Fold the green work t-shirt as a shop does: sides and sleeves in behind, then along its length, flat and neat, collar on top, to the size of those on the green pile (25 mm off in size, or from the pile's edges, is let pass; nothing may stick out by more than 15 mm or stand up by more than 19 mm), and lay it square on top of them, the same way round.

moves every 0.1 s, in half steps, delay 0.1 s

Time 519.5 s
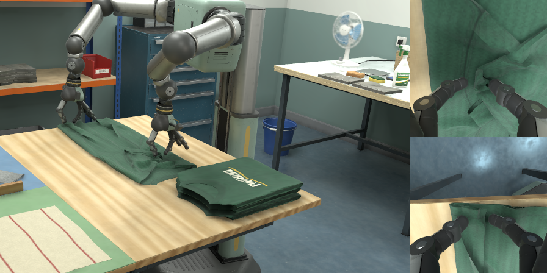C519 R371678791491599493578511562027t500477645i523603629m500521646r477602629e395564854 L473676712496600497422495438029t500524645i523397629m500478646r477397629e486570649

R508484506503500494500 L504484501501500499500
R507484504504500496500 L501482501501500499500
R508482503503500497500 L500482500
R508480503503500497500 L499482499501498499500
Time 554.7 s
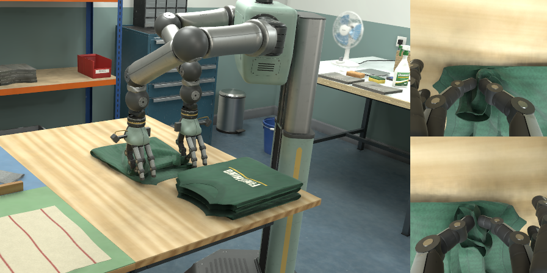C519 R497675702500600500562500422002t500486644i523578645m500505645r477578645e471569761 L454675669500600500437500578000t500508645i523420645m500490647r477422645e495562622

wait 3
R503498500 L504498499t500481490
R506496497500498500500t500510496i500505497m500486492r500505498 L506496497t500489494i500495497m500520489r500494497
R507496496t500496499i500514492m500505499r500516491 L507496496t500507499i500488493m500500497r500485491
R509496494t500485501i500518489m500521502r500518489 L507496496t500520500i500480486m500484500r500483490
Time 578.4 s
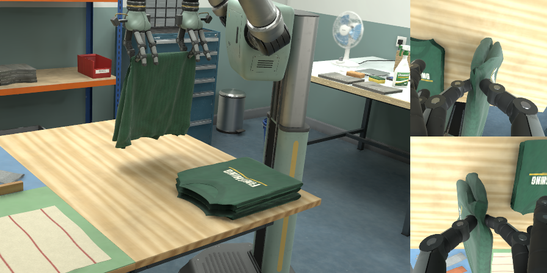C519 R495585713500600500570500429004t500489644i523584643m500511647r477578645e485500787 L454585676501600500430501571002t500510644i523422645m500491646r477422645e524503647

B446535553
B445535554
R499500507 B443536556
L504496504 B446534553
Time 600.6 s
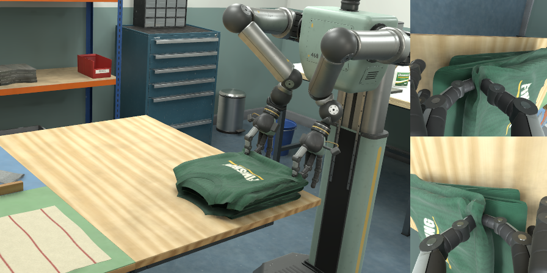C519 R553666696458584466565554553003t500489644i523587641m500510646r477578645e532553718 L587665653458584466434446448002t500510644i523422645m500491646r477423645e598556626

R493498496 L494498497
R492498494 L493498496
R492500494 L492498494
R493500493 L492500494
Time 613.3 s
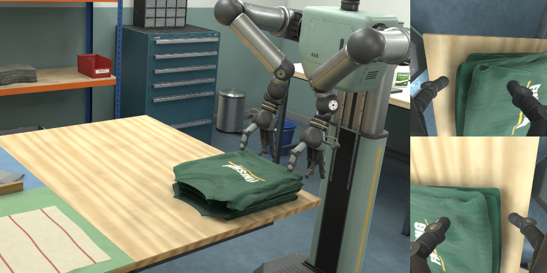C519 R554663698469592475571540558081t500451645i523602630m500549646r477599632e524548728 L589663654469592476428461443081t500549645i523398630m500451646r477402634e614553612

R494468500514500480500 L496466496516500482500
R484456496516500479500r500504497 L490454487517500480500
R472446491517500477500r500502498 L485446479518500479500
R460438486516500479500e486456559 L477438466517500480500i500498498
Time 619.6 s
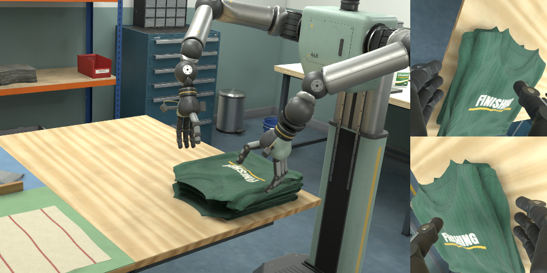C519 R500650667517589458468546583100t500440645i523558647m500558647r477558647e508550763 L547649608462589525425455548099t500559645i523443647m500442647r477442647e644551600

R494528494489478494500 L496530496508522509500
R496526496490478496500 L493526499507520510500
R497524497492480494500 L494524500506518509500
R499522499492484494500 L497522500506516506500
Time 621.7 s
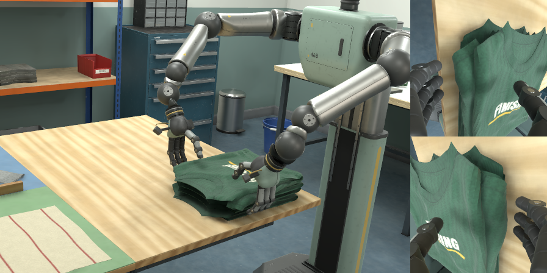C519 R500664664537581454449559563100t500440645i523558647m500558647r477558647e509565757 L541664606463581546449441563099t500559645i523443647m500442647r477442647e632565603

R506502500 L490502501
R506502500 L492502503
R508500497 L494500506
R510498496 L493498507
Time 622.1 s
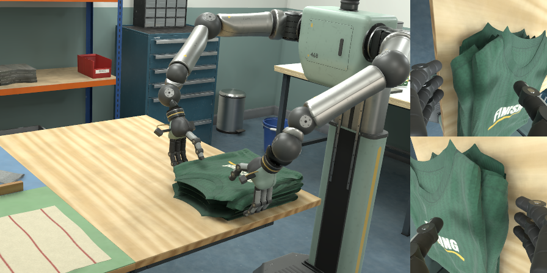C519 R501665663537581454449559563100t500440645i523558647m500558647r477558647e509566757 L539665606463581546449441563099t500559645i523443647m500442647r477442647e629566604

R510496496 L491496508
R509494494 L493496510
R509494494 L494494508
R509494494 L496492510
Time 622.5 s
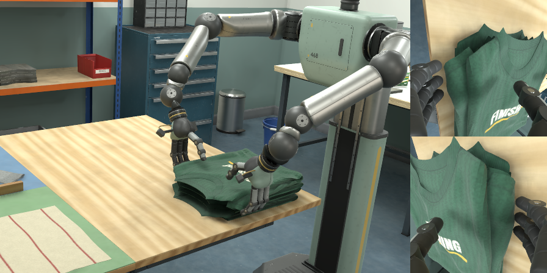C519 R502665662537581454449559563100t500440645i523558647m500558647r477558647e509566756 L537664608463581546449441563099t500559645i523443647m500442647r477442647e628566605

R509492494 L496492510
R509490494 L496494510
R509490494 L496492510
R506492494 L497492508
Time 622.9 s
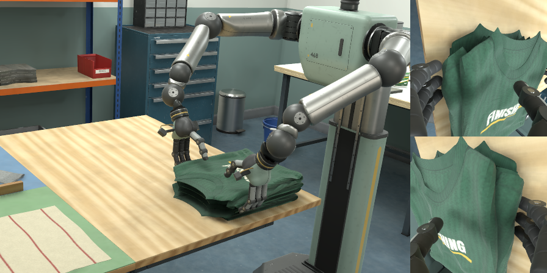C519 R504663660537581454449559563100t500440645i523558647m500558647r477558647e509565755 L536663609463581546449441563099t500559645i523443647m500442647r477442647e627566605

R506492494 L496492507
R507490496 L494492508
R507490496 L496490510
R507492496 L497490508
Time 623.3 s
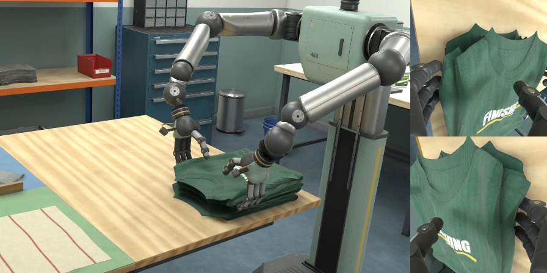C519 R505662659537581454449559563100t500440645i523558647m500558647r477558647e509564755 L534662611463581546449441563099t500559645i523443647m500442647r477442647e627565605

R507494496 L497490508
R507494496 L496490510
R507492496 L496492510
R507492496 L496492510
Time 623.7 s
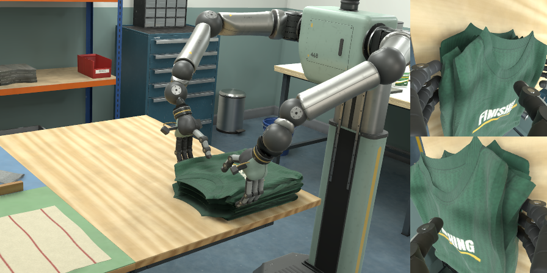C519 R506661657537581454449559563100t500440645i523558647m500558647r477558647e509563754 L533660612463581546449441563099t500559645i523443647m500442647r477442647e627564605

R509494494 L494492511
R510496493 L494496511
R510498493 L496498510
R509500494 L497498508
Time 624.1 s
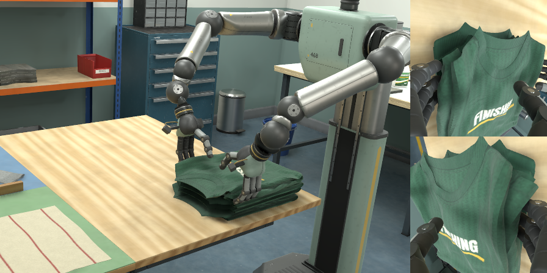C519 R507660656537581454449559563101t500440645i523559647m500559647r477559647e510563753 L532659614463581546449441563099t500559645i523443647m500442647r477442647e626563605

R507500496i500498500r500499500
Rm500498500r500498500
hold
Ri500498500m500497500r500497500 Lm500504501
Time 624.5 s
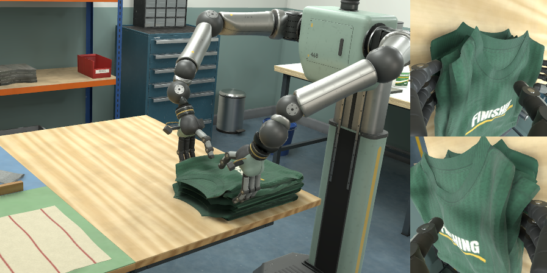C519 R508660655537581454449558563101t500441645i523559646m500560646r477559646e510563752 L531659615463581546449442563102t500559645i523443647m500439646r477442647e625563606

hold
Rm500498501r500498501 L501498501m500501500
Rm500498501
hold
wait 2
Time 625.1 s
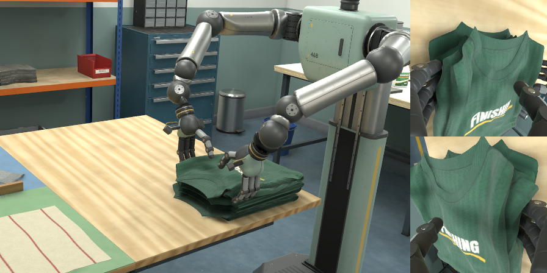C519 R508659655537581454449559563100t500440645i523558647m500558647r477558647e510563752 L531659615463581546449441563099t500559645i523443647m500442647r477442647e625564606

hold
Ri500500501
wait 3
R500500503 L504498499
R496500507 L509498494
R491504511r500499500 L511500489
R487506513 L513502487
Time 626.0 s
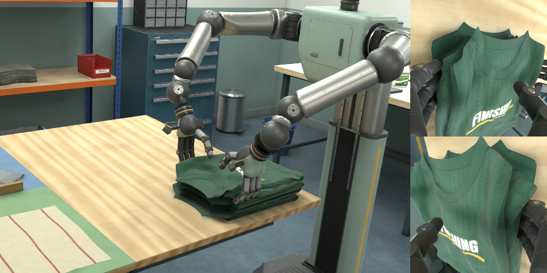C519 R507660655537581454449559563099t500440645i523557647m500557647r477557647e510563752 L532659614463581546449441563099t500559645i523443647m500442647r477442647e626563605

R483508514m500501500r500501500 L514506489
R482512515i500501499 L516506490
R482514515 L518506487
R480512514 L518506487
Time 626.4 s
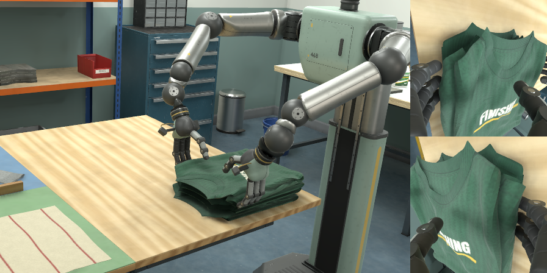C519 R504662658537581454449559563099t500440645i523558647m500557647r477558647e510565753 L535661611463581546449441563099t500559645i523443647m500443647r477442647e627564605

R480508514 L518506487
R479502515 L518504487
R482498515 L517500489
R484494513 L516498493
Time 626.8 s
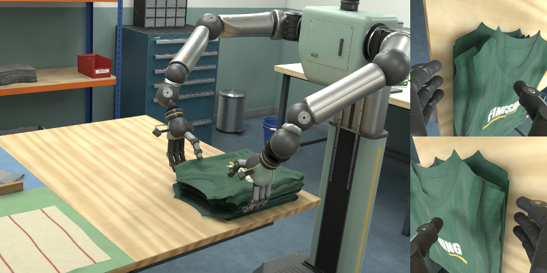C519 R499664661537581454449559563100t500440645i523558646m500557647r477558647e510566754 L539663607463581546449441563099t500559645i523443647m500443647r477442647e630565604

R489490508 L511498497
R491490506 L507498499
hold
hold
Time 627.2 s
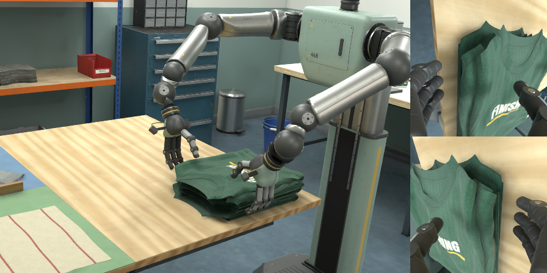C519 R496663662537581454449559563100t500440645i523558646m500557647r477558647e509565754 L540662606463581546449441563099t500559645i523443647m500443647r477442647e631564603

L503498503
hold
Rt500502500i500497500m500500499 Lt500499500i500501500m500501500r500501500
R501498504t500506500i500494500m500496499r500496499 L501498501t500495500i500504500m500505500r500505500
R500500506t500509500i500491500m500493499r500493499 L503500500501500501500t500492500i500508500m500508500r500508500
R497502506499500499500t500511500i500489500m500490500r500490499 L504500499t500489500i500511500m500510500r500511500
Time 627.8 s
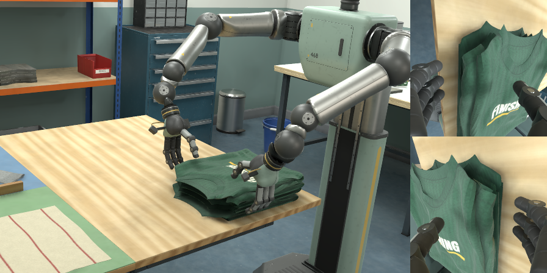C519 R496663662537581454449559563095t500443645i523555646m500555646r477556647e509565754 L540663606463581546449441563095t500557645i523444647m500445647r477444647e631564603

R499502507497500497500t500509500i500488500m500489500r500489500 L506500497503500503500t500491500i500511500m500511500r500512500
R499498507494500497500t500507500i500488500m500488500r500488500 L506498497504500504500t500493500i500511500m500512500r500512500
R499498507494500497500t500505500i500488500m500488500r500488500 L506498497504500504500t500495500i500511500m500512500r500512500
R499500507496500496500t500506500i500488500m500488500r500488500 L504498499504500504500t500494500i500512500m500512500r500512500
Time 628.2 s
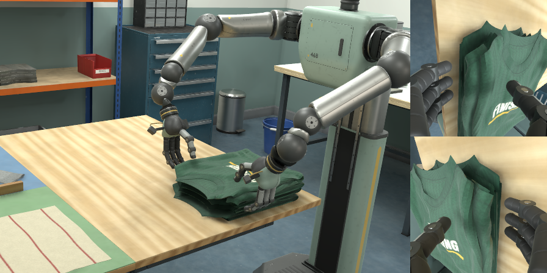C519 R495663663539579452450562561073t500452645i523541646m500543646r477543646e509566756 L541663605461579548451438561073t500548645i523457647m500458647r477458647e633566603

R497500506494500494500t500507500i500488500m500488500r500488500 L504500501504500504500t500493500i500512500m500512500r500512500
R500498503493500496500t500508500i500495500m500489500r500489500 L503500500506500506500t500492500i500511500m500506500r500506500
R501498504493500496500t500509500i500495500m500495500r500495500 L503498500506500506500t500491500i500505500m500505500r500505500
R501498504494500494500t500511500i500496500m500496500r500496500 L504498501507500504500t500489500i500504500m500504500r500504500
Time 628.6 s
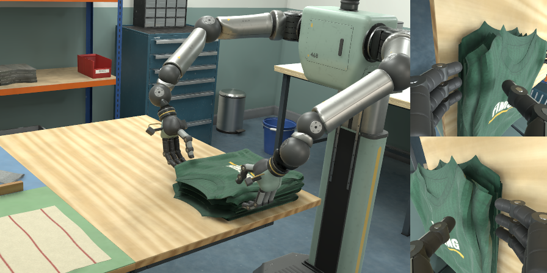C519 R495663663541575449452566558053t500459645i523531646m500530646r477530646e509569757 L542663604459575551453434559055t500541645i523470647m500469647r477469647e634567602

R501500504494500494500t500505500i500500501m500500501r500500501 L503498503507500504500t500492500i500501500m500501500r500501500
R501500501493500496500t500505499i500497500m500496500r500496500 L500500503506500506500t500495499i500505499m500504499r500504499
R501500501493500496500t500501500i500499500m500499500r500499500 L500500503506500506500t500499500i500501500m500502500r500502500
R503498503493500496500t500504500 L501500504504500504500t500497500
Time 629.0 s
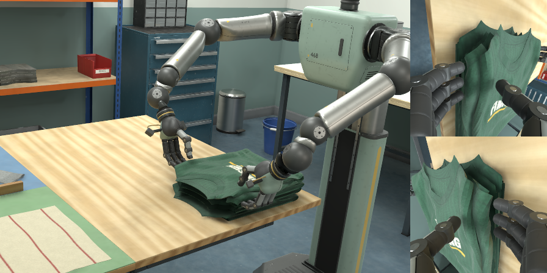C519 R495663664544571445455570555043t500466645i523528647m500527647r477528647e509571759 L541663605456571555456430555043t500533645i523473647m500472646r477472646e635570602

R503498503494500494500t500502500i500499500m500499500r500499500 L501498504504500504500t500496500i500502500m500502500r500501500
R503500500494500494500t500509498i500495499m500495499r500495499 L500498506506500506500t500488498i500506499m500505499r500505499
R504502499493500496500t500501500i500499500m500501500r500500501 L499500504506500506500t500498500i500499500m500499500r500499500
R504500499493500496500t500501500m500501500r500499500 L500500506507500504500i500498500m500499500r500499500
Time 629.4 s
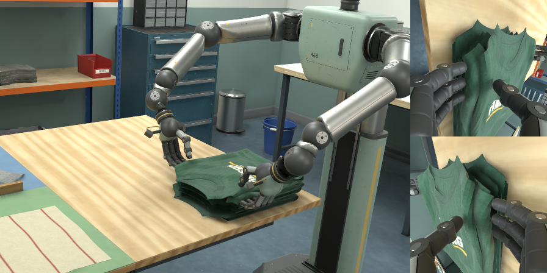C519 R495664663547567442458574552036t500471644i523525646m500525646r477525646e509574760 L541663605454567558458426552034t500527644i523476646m500475646r477475646e636572602

R503500500494502494500t500500501i500502500r500502500 L499500507507500504500
R504500501494502494500 L499500507506500506500t500501500m500499500
R506500500494500497500i500501500 L499500507504500504500
R506498497496500499500r500501500 L497500508503500503500
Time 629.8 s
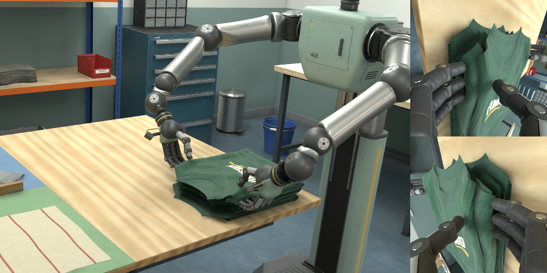C519 R496664663549563439461578549038t500471645i523527646m500526646r477526646e509577761 L541664606452563561461422549037t500528645i523474646m500474646r477473646e636575603

R507498496 L496498510
R507498496 L496496510
R507498496 L497496508
L499496507
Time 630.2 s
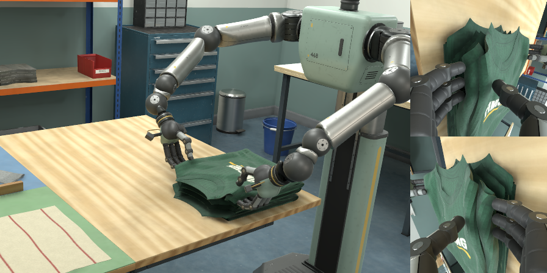C519 R496664661549562438461579548037t500471645i523527646m500526646r477527646e509578761 L539664608451562562462421548037t500528645i523473646m500473646r477473646e636576603

R504498501 L499498504
hold
R501496501
hold
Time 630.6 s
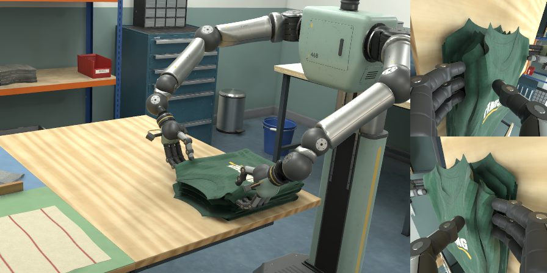C519 R497664661549562439461579548037t500471645i523527646m500526646r477527646e509578760 L539664608451562562461421548037t500528645i523473646m500473646r477473646e635576603

hold
R501500501504500504500t500502500i500499500m500499500r500499500 L501500504496500496500t500499500i500502500m500501500r500501500
R501502501510500507500t500505500i500496500m500496500r500496500 L501502504490500493500t500496500i500505500m500505500r500504500
R501502501513500510500 L500502503487500490500r500504500
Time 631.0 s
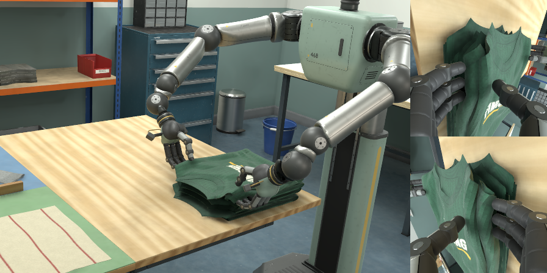C519 R497664661548564440460577550036t500472645i523526646m500526646r477526646e509577760 L539664608452564560460423550037t500528645i523474646m500474646r477474646e635575603

R503502503516500513500t500505500i500496500m500496500r500496500 L500502503484500487500t500496500i500505500m500505500r500504500
R503504503518500516500t500505500i500496500m500496500r500496500 L499502504480500486500t500496500i500504500m500504500r500504500
R503502500521500518500t500501500i500501500m500501500r500501500 L500502506477500483500t500498500i500499500m500500501r500500501
R504500499524500518500t500507497i500497499m500497499r500497499 L499500507477500480500t500493498i500503499m500503499r500502500
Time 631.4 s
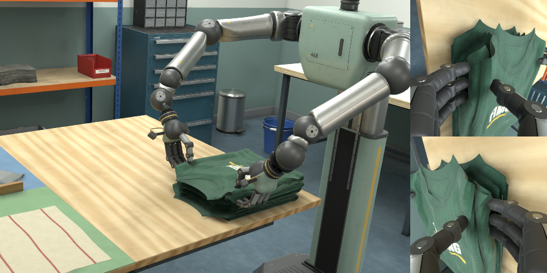C519 R497666661541576449453565559026t500478645i523522646m500522646r477522646e509572756 L539665608459576551453435559027t500524645i523480646m500479646r477480646e632570603

R504500499524500518500t500514495i500493498m500493498r500493498 L499500507477500480500t500486496i500507498m500507498r500506499
R506500497523500520500t500519492i500490497m500489497r500490497 L497502506476500482500t500482493i500511497m500510497r500509497
R506500497523500520500t500515494 L496500507477500483500t500486495r500508498
R504498499521500518500t500509497i500495499m500494499r500494499e521490453 L497498508477500483500t500493498i500505499e462488518
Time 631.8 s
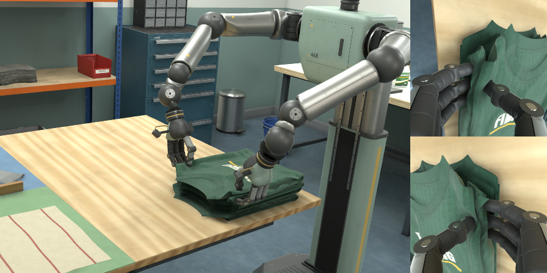C519 R497666660529588463445547569009t500489641i523515644m500516645r477516644e511564748 L539666609471588537445453569009t500512641i523486644m500485645r477485645e626563605

R504498499520500517500t500502501i500498501m500497500r500498501 L499500507480500483500t500498500i500501500m500503500r500501500e459496521
R504502499518500513500t500498502i500501501m500498500r500500501e521508453 L499502507483500486500t500501501i500500501m500502500r500500501
R504502499517498511500t500498502i500501501m500499500r500501501 L499500507484500487500t500502502i500499501m500501501r500499501e463498520
R504504501513500510500t500497502i500501501m500499500 L500500506489500489500t500503502i500499501r500499501
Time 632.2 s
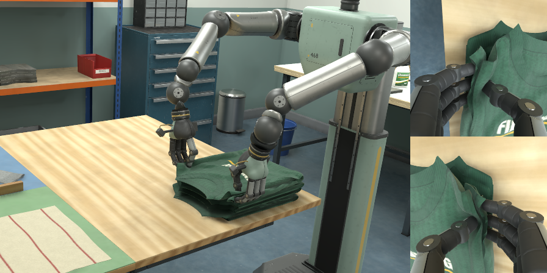C519 R498667660519595476440530574008t500490641i523514645m500516645r477514645e515562740 L538666609481595524440470574010t500512642i523487645m500485645r477485645e619560609

R503500500508500509500t500496502i500501501r500501501 L500502503492500491500t500503502m500501501e474510517
R504502501t500496502i500501501m500499501r500501501 L500502503m500501500
R504502501501500501500i500501501 L500500503497500497500t500502501
Rt500496502r500501500 Li500500501
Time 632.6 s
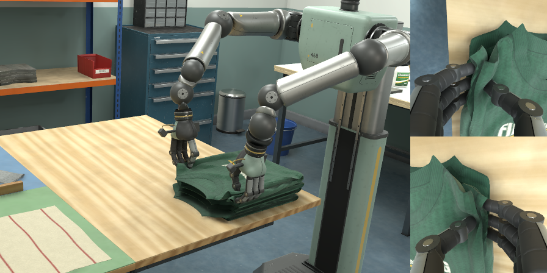C519 R498667660514597482439523576011t500488643i523515646m500516646r477515646e518561736 L538667609486597518439477576013t500515644i523486646m500485647r477485646e615560611

Rm500499500 Lt500502501
L501500504
hold
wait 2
R503500500497500497500t500496502i500501500m500501500r500501501 L499498504504500504500t500502501i500499500m500499500r500499501
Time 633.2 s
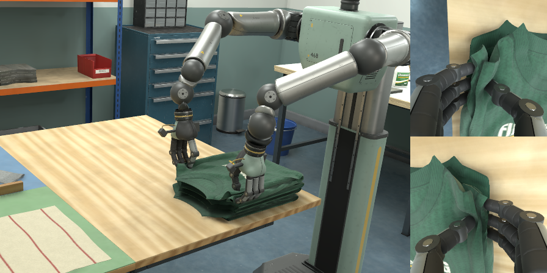C519 R498667660514597482439523576012t500487643i523516646m500516647r477516646e518561735 L538667609487598518439478576014t500516644i523486647m500485646r477485646e615560612

R503498497494500494500t500488502i500508500m500508500r500508501 L497496506507500507500t500509501i500491501m500492501r500492501
R503498497487500490500t500477502i500519501m500519500r500518501 L499494504511500511500t500520501i500480501m500481501r500481501
R503496500483500486500t500473501i500523500m500522500r500522500 L501494504516500513500t500524500i500478500m500478500r500477500
R503494503482500484500t500476500m500518500r500518500 L504494501518500516500m500480500r500481500
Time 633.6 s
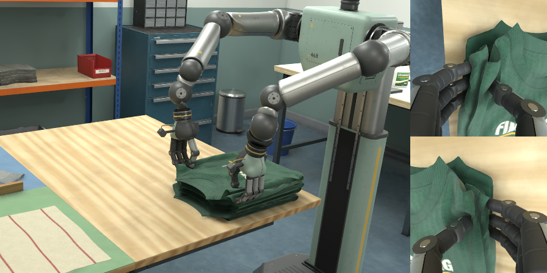C519 R498666659518596477440529574027t500479645i523523647m500523647r477523647e516562738 L537666610482596523440471575027t500523645i523479647m500478647r477478647e618561610

R500492506479500484500t500486499 L506492500521500518500i500487499m500488499r500489499
R500490511479500484500t500494500 L510488496520500517500i500493499
R499490516482500484500 L513488496518500516500t500503500
R497490517484500487500 L514490494514500511500
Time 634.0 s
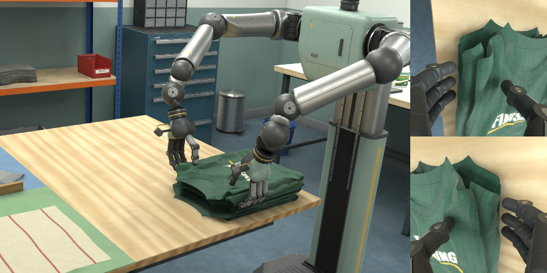C519 R498665659529589464444546569065t500457645i523540647m500540647r477540647e512565748 L538665610471589536445453569064t500541645i523460647m500460647r477460647e626564605

R496490518487500490500 L517490494511500509500
R496490521489500491500 L520490494510500507500
R499490521493500493500 L520490494507500507500
R499490521496500496500 L517488494504500504500
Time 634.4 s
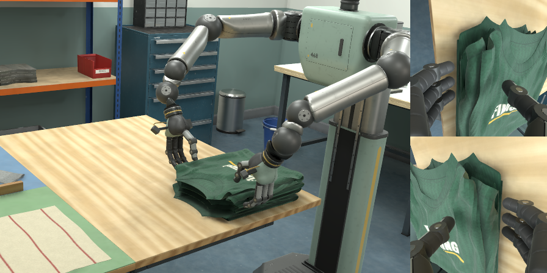C519 R497663663536582455448557564066t500457645i523541647m500540647r477541647e509567756 L541663608465582544448443564066t500542645i523459646m500459647r477459646e633566603

R499488516 L516490496
R499490513 L511490497
R500492508 L508492500
hold
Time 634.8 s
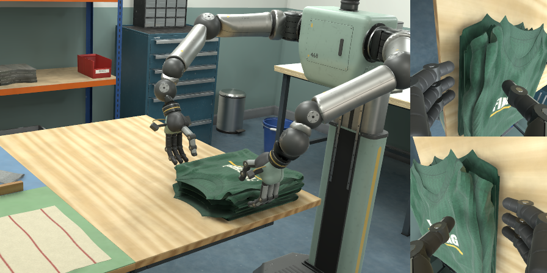C519 R497661666537581454449559563066t500457645i523541647m500540647r477541647e508566760 L544661607463581546449441563066t500542645i523459646m500459647r477459646e637566601

hold
hold
hold
R501498504501500501500t500501500i500498500m500498500r500498500 L501498501t500498500i500502500m500502500r500502500
R500496503503500503500t500505500i500495500m500495500r500495500 L501496501497500497500t500495500i500505500m500505500r500505500
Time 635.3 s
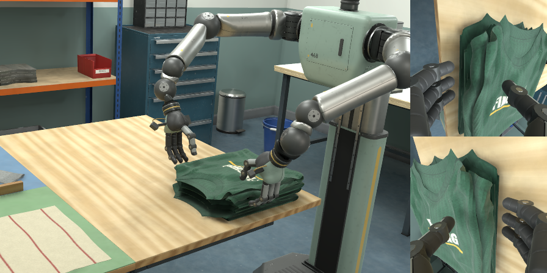C519 R496661666537581454449559563066t500457645i523541647m500540647r477541647e508566760 L545660607464581546449441563066t500542645i523459646m500459647r477459646e637565601

R503492500506500506500t500508500i500491500m500491500r500492500 L499492504493500496500t500491500i500509500m500509500r500509500
R503490497508500509500t500511500i500489500m500489500r500489500 L496488507490500493500t500489500i500511500m500511500r500511500
R504488496511500509500t500512500i500488500m500488500r500488500 L494486508489500491500t500488500i500512500m500512500r500512500
R506488494513500510500t500512499i500488500m500488499r500488499 L491486508487500490500t500488500i500512500m500512500r500512500
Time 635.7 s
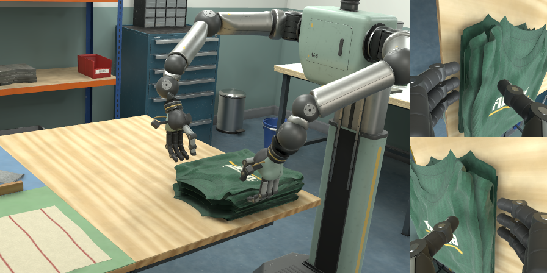C519 R497659666533585458447553566049t500465645i523532647m500532647r477532647e508563758 L544659607467585542447447566049t500534645i523468646m500468647r477468647e636563602

R506490492514500511500t500511499i500495500m500494499r500494499 L491488508486500489500t500497500i500501500m500501500r500501500
R506492492514500511500t500506500i500495500m500495500r500494500 L493490510486500489500t500491498i500504499m500504499r500504499
R506494494514500511500t500502500i500499500m500500501r500499500 L493494510486500489500t500498500i500502500m500502500r500502500
R506494494514500511500t500504499i500496500m500497500r500497500 L493496510486500489500t500496500i500505500m500505500r500505500
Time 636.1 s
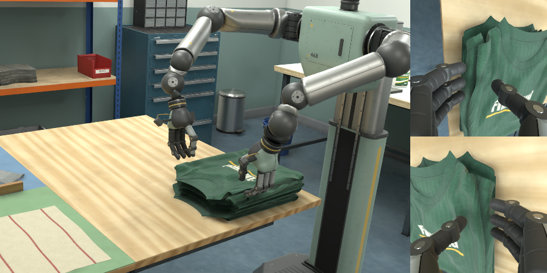C519 R497658664526591468443542571030t500475645i523523647m500523647r477523647e510559752 L542657609474591533443458571034t500526645i523475646m500474646r477475646e630559604

R506498494514500511500t500502500i500499500m500498500 L493496510486500489500t500500501i500501500m500501500r500501500
R506500494513500513500t500504499i500498499m500497499r500497499 L494498508486500489500t500492498i500503499m500503499r500503499
R506502494511500511500t500509498i500496499m500495499r500495499 L494502508487500490500t500499500i500501500m500501500r500501500
R507504493513500510500t500500501i500499500m500499500r500499500 L493504510487500490500t500496499m500502500
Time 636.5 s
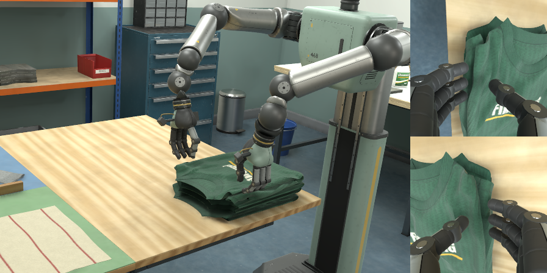C519 R498658662518596477440529574026t500478644i523521646m500521647r477521646e513556744 L541657610482596523440471575026t500522644i523478646m500478646r477478646e624556607

R507508493514500511500t500498501i500501501m500501501r500501501 L493506510486500489500t500492497i500504499m500504499r500504499
R509510492514500511500t500496501m500502500 L491508511486500489500t500501500i500499500m500499500r500499500
R507508493513500510500 L493508513487500490500t500503501i500500501m500500501r500500501
R507510496508500509500r500501500e524516465 L494508511490500493500i500499501m500499501r500499501
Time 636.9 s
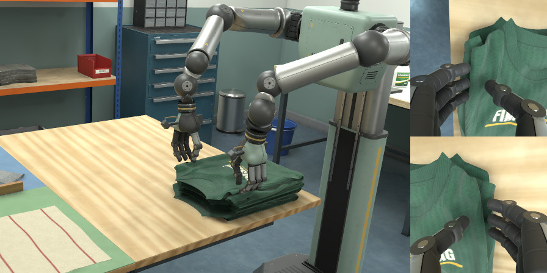C519 R499660660510599487438517577025t500478645i523521647m500520647r477520647e518555735 L539659612490599513438483577021t500518643i523479646m500480646r477479646e616554611

R507506496506500506500e517524475 L496506507494500494500
R506504500504500504500 L497504506496500496500
hold
R503500503
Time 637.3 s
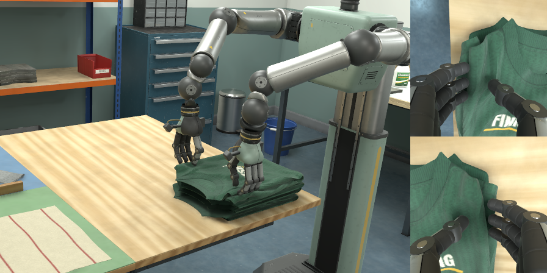C519 R500662659506599491437511577026t500477645i523521647m500521646r477521647e521557730 L538661612494599509438489578026t500522645i523479647m500479647r477479647e611555615

hold
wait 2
R500502506499500499500t500503500i500496500m500498500r500497500 L503502500501500501500t500498500i500503500m500503500r500503500
R499506507497500497500t500505500i500494500m500496500r500494500 L504506499503500503500t500495500i500505500m500505500r500505500
R499508507497500497500 L507508499503500503500i500505500m500505500r500505500
